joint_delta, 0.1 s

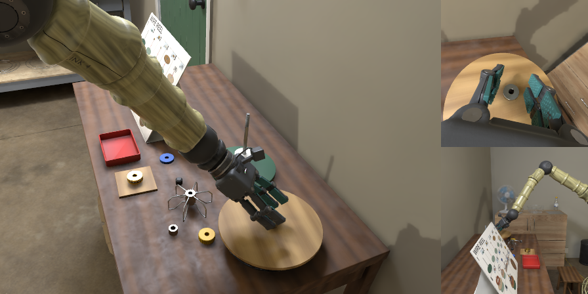R joints 128 21 6 94 -106 -49 -49, 876 -517 91, 39 -66 -64, -86 -51 0, 52. Torso joints 583. Camera 360 -819 697, 59 54 -60, 70 -72 4

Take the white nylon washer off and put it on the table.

R528499509500532488460500
